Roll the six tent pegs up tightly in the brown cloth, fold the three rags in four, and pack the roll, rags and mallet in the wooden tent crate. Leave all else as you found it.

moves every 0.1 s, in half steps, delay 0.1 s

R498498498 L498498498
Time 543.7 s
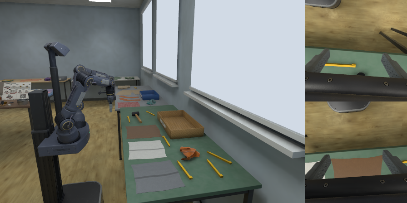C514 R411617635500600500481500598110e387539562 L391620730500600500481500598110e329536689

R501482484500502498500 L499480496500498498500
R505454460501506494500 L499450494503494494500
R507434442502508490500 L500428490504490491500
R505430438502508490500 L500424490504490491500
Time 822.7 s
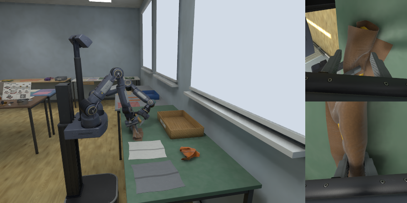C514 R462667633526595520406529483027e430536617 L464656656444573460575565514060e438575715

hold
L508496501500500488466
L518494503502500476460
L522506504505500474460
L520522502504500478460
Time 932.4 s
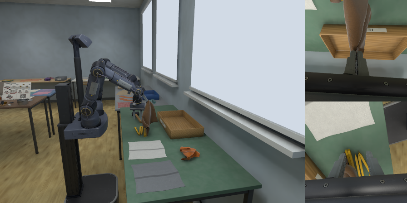C514 R472623595500599510400500507042e410524563 L489600646556583506490499599002e391520675

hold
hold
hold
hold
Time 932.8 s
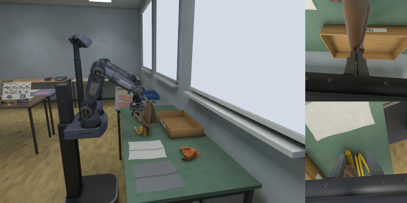C514 R472623595500599510400500507042e410524563 L489600646556583506490499599002e391520675

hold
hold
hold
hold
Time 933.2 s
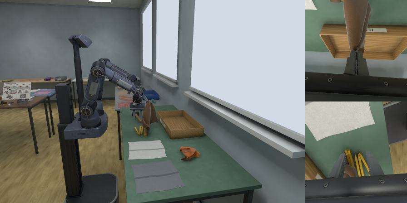C514 R472623595500599510400500507042e410524563 L489600646556583506490499599002e391520675

L500488502499500496500
L501476504499500494500
L501472504499502492500
L501472504501502492500
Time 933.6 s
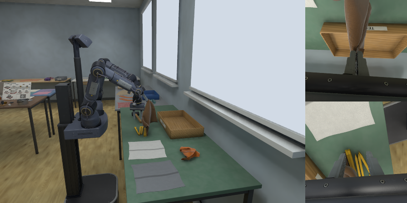C514 R472623595500599510400500507042e410524563 L489597646558582506490500599002e390519675

L503472505501500492500
L503472505499500492500
L503472505499500492500
L501472506501500492500
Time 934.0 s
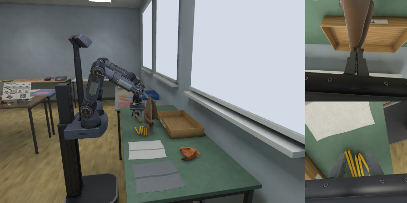C514 R472623595500599510400500507042e410524563 L491592647562578506491500600002e388518676

L501470504501500492500
L501472504499500494500
L503474507499500494500
L502474511501500492500
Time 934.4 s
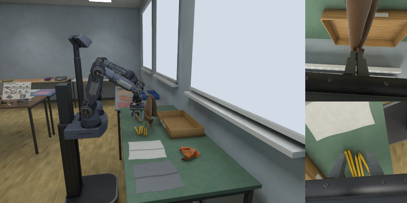C514 R472623595500599510400500507042e410524563 L491586648566575506491500600002e386517677

L502474513501500492500
L501476514499500494500
L501476516499500494500
L501476516501500494500
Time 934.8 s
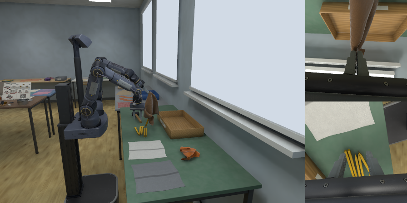C514 R472623595500599510400500507042e410524563 L492581650570571506491500600002e383516679

L501476514501500494500
L501474516501500492500
L501476516501500492500
L499478514501500494500
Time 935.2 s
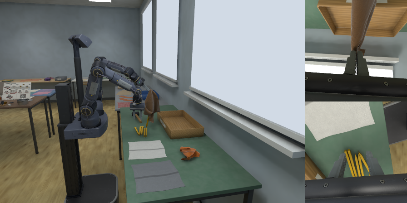C514 R472623595500599510400500507042e410524563 L493576653573568507491500600002e381516681

L501484508
hold
L498498502
hold
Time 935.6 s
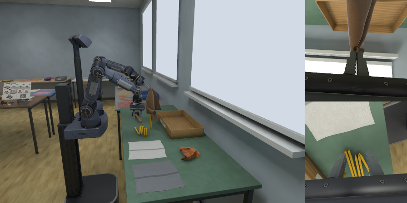C514 R472623595500599510400500507042e410524563 L494573655575566507491500600002e380515682

hold
hold
hold
hold
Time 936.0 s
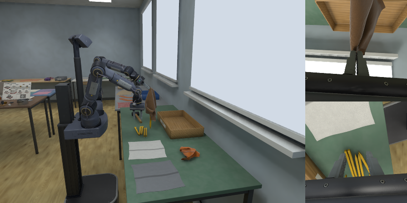C514 R472623595500599510400500507042e410524563 L494573655575566507491500600002e380515682

hold
hold
hold
hold
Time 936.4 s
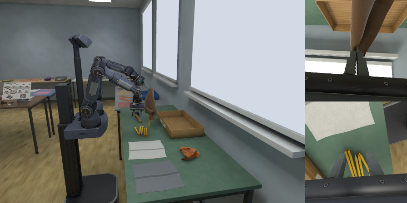C514 R472623595500599510400500507042e410524563 L494573655575566507491500600002e380515682

hold
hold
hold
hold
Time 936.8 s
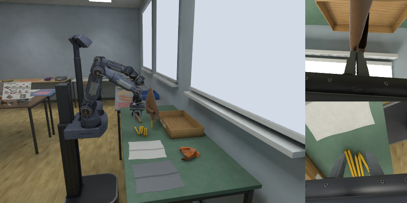C514 R472623595500599510400500507042e410524563 L494573655575566507491500600002e380515682

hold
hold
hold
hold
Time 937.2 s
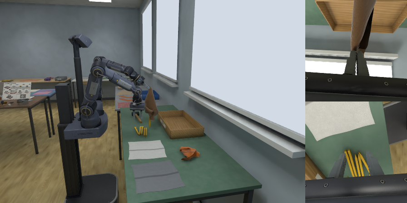C514 R472623595500599510400500507042e410524563 L494573655575566507491500600002e380515682

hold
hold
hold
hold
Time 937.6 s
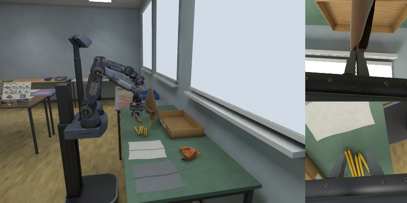C514 R472623595500599510400500507042e410524563 L494573655575566507491500600002e380515682

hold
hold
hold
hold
